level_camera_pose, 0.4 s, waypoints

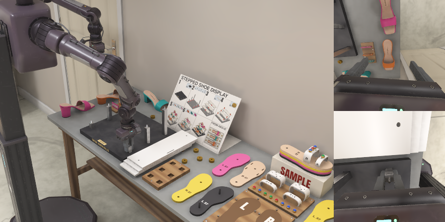R -180 1060 1576, 0 100 1, -72 0 -69, 19. L -405 838 2158, 0 100 0, -56 0 83, 110. Base. Camera 1106, 0 48 88, 100 -1 0
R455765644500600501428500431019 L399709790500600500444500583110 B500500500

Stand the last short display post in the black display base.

R455766644500600500427500431000 L399709789500600500444500583110
